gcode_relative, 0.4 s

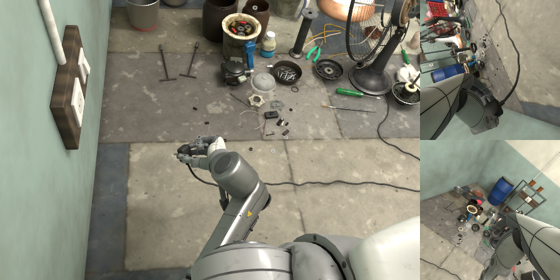R 560 -195 699, 0 0 -100, 100 0 0, 104, tips 9 -10 133, 25 112 135, 7 113 135, -11 113 131. L 554 258 300, 42 76 -50, -72 61 33, 30, tips 15 -28 134, 26 -74 135, 7 -74 135, -11 -47 60. Camera -8 315 1163, 57 -11 -81, -8 -99 8

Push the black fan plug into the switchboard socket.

T2 G91 G1 X22.9 Y53.9 Z60.9 A8.7 B-15.0 C14.4 S15.0
